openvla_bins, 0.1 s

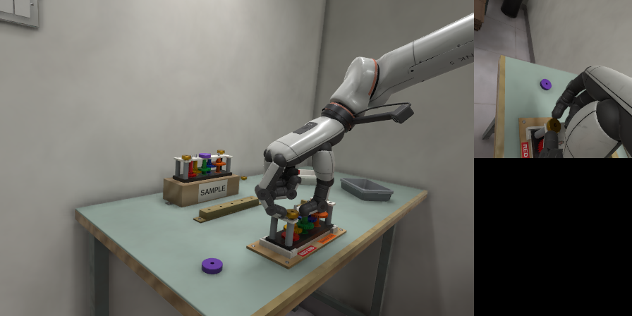R 102 110 532, -8 98 17, -97 -4 -25, 12, tips 24 43 154, 25 90 156, 9 63 101, -14 58 91, -30 57 82. Base. Camera 1065, 7 -98 -17

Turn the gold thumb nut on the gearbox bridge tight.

128 128 128 128 128 128 23 123 130 128 132 127 128 128 128 128 128 128 128 128 128 128 128 128 128
